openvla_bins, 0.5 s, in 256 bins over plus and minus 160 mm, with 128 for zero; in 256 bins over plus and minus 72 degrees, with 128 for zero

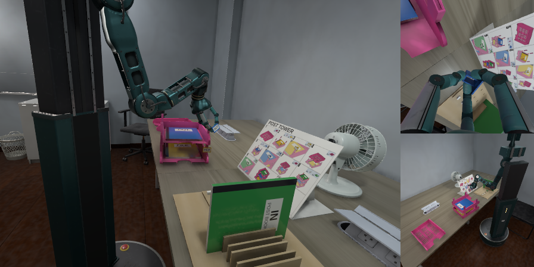R 53 -28 973, 45 86 26, 66 -13 -74, 15, tips 0 -13 153, 15 9 153, -14 8 152. Base. Camera 1211, 7 -96 -27

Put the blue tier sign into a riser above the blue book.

124 79 205 136 168 184 1 128 128 128 128 128 128 128 128 128 128 128 128
